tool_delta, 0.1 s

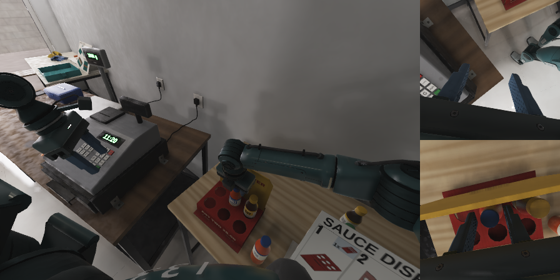R 92 494 336, 17 97 19, 75 0 -66, 41. L -300 322 308, 33 94 7, 17 1 -98, 61. Base. Camera 628, 0 64 77, 100 0 0

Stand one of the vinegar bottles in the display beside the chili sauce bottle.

R500500500500500500510 L500500500
